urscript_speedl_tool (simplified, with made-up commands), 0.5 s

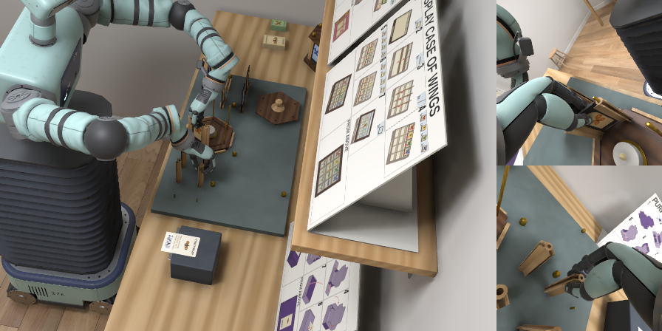R -17 1281 1078, 0 100 0, 98 0 -17, 7, tips 13 28 105, 20 47 106, 6 48 106. L -38 1257 1232, 0 100 -2, 53 2 85, 0, tips 13 -32 105, 21 -43 106, 5 -46 105. Base. Camera 2199, 7 76 65, 100 -9 0

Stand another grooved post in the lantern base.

right: speedl(in_tool([0.000, 0.000, 0.001, 0.00, 0.00, 0.00]), a=5)
right: rq_move(255)
right: set_thumb([0.000, 0.000, 0.000])
right: set_index([0.000, -0.002, -0.001])
right: set_middle([-0.002, 0.000, -0.001])
left: speedl(in_tool([0.001, 0.000, 0.012, 0.00, 0.00, 0.00]), a=5)
left: rq_move(255)
left: set_thumb([0.000, 0.000, 0.000])
left: set_index([0.000, 0.000, 0.000])
left: set_middle([0.000, 0.000, 0.000])
set_base([0.000, 0.000, 0.000])
